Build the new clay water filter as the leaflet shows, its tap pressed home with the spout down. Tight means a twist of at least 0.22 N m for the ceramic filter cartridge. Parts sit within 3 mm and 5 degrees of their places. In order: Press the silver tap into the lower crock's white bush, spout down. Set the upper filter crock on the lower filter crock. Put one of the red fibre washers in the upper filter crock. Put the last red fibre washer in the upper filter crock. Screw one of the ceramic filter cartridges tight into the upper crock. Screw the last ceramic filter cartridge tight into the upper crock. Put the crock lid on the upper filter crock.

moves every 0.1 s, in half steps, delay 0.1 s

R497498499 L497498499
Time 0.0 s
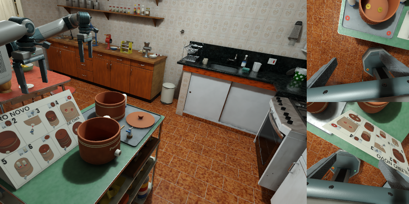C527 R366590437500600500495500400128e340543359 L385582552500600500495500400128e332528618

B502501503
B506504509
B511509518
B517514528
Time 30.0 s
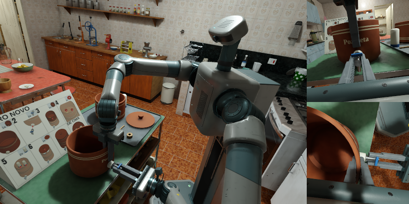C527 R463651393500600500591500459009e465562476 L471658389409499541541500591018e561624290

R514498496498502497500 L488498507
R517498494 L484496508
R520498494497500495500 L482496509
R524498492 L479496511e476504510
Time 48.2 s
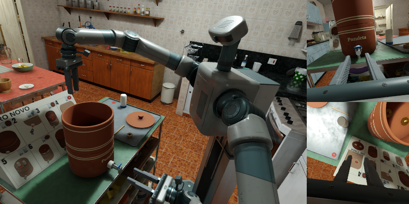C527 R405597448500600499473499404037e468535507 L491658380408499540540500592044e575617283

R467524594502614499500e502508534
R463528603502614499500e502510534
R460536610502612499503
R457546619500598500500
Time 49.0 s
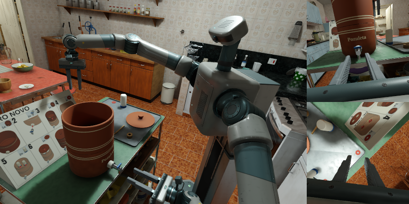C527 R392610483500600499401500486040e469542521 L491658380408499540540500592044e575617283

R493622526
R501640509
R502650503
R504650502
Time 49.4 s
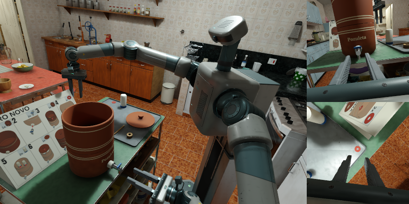C527 R389630490500600500401500489040e467553524 L491658380408499540540500592044e575617283

R504642502
R503616501
R503588501
R503550501
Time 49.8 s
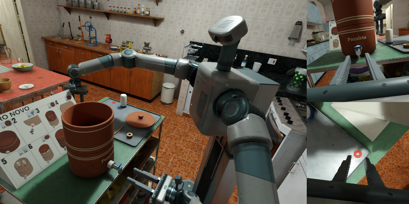C527 R389654490500600500401500489040e466566523 L491658380408499540540500592044e575617283

hold
R503504501
hold
hold
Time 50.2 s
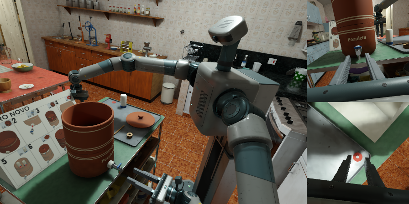C527 R389661490500600500401500489040e466570522 L491658380408499540540500592044e575617283

hold
hold
R502498499
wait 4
R504518502
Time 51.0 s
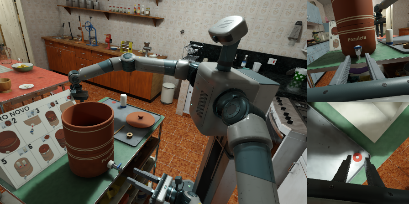C527 R389661489500600500401500489040e466570521 L491658380408499540540500592044e575617283

R506536501
R504544500
R503538501
R503528501
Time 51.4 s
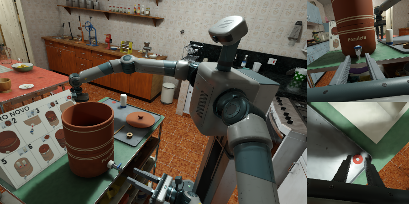C527 R389666489500600500401500489040e466573521 L491658380408499540540500592044e575617283

R504522502
R504514502
hold
R501500502
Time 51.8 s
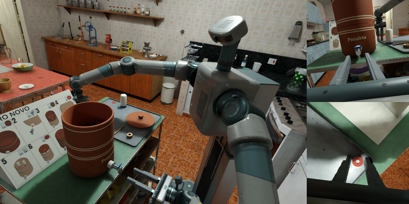C527 R390670489500600500401500489040e465576520 L491658380408499540540500592044e575617283

R501500502500502500488
hold
hold
hold
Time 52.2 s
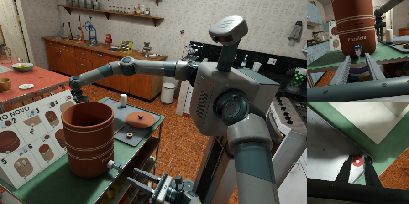C527 R389670489500600500401500490032e465576519 L491658380408499540540500592044e575617283

hold
R503500501500500500495
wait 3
R503486501
R503468501
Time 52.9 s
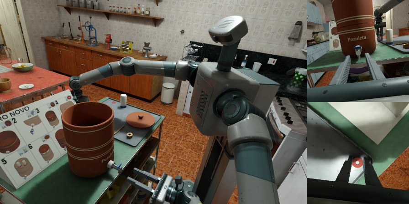C527 R389670489500600500400500490031e465576519 L491658380408499540540500592044e575617283

R501438502
R504410502e500444512
R504380502e501428509
R504358502
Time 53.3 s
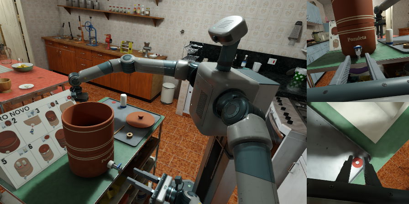C527 R389662489500600500400500490031e466571521 L491658380408499540540500592044e575617283

R503344501
R504340500
R511340491
R521346477500496500500
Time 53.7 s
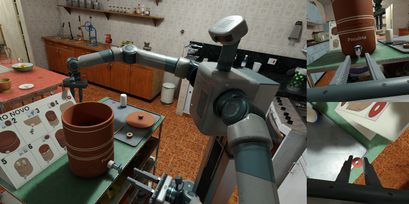C527 R389637489500600500400500490031e467556524 L491658380408499540540500592044e575617283

R541358453500486500500
R558374431500472500500
R573396409499454498500
R582414397499440498500
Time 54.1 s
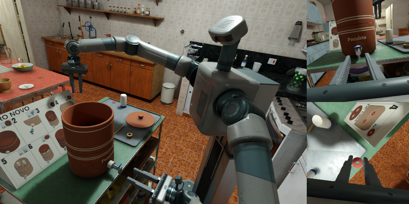C527 R394613483499600500401499483031e470542525 L491658380408499540540500592044e575617283

R588430388501428497500e511452472
R592440383500420500500e507456465
R595450381500414500500
R596458378499410498500
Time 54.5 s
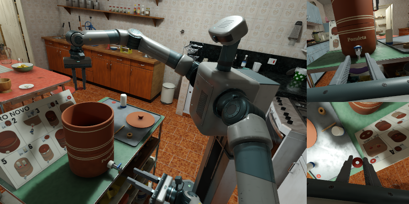C527 R408600464500600500415500447031e472533521 L491658380408499540540500592044e575617283

R596464378499408498500
R597472376499410498500
R598476377499412498500
R598480377499418498500
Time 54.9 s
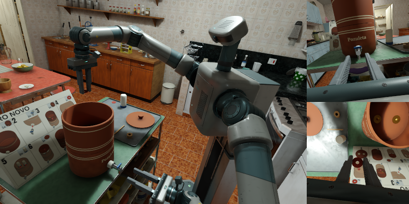C527 R423594443500600500454500411031e472529514 L491658380408499540540500592044e575617283

R595484381499428498500
R591488386500438500500
R576492407500454500500
R556494432500470500500
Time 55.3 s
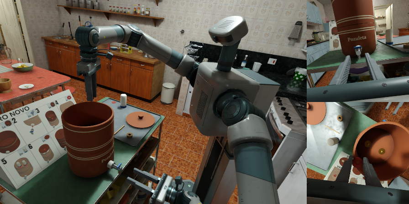C527 R439591422500600500496500400031e471527501 L491658380408499540540500592044e575617283

R533496463497484499500
R517496485
hold
hold
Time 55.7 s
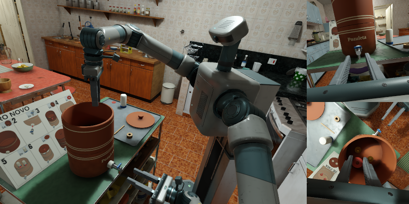C527 R446591413500600500510500401031e471526494 L491658380408499540540500592044e575617283

hold
hold
R504520502
R507546503e492518498
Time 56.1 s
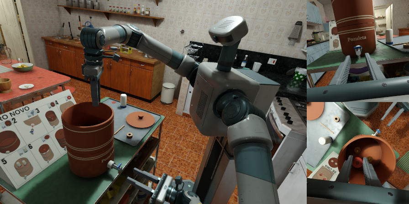C527 R446591413500600500510500401031e471526494 L491658380408499540540500592044e575617283

R505576504
R505594504
R502604503
R504606502
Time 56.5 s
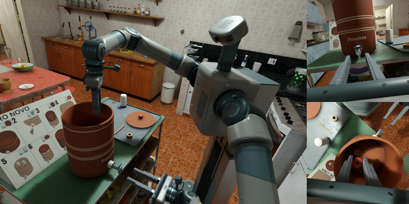C527 R447603413500600500510500401031e469531495 L491658380408499540540500592044e575617283

R504592502
R502574503501500502500
R502554503
R501538502
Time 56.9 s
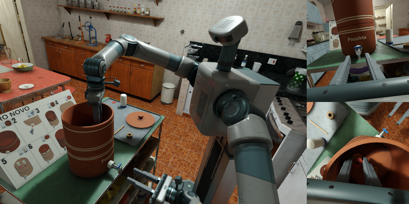C527 R447619413500600500510500401031e467539495 L491658380408499540540500592044e575617283

R504524502
hold
hold
hold
